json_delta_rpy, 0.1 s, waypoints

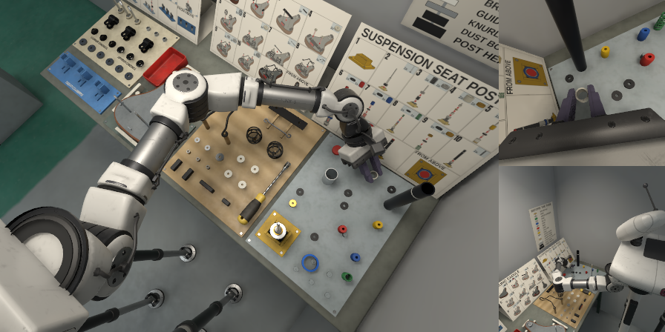R 745 -325 57, -19 -68 -71, -96 28 -1, 22. Base. Camera 423 -232 790, 19 26 -95, 60 -80 -9

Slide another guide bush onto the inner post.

{"arm": {"position": {"x": -61.3, "y": 29.3, "z": 78.3}, "rotation": {"roll": 0.0, "pitch": 0.0, "yaw": -4.0}, "grip": 0.00}, "base": {"forward": 0.3, "left": 0.0, "turn_left": 0.0}}
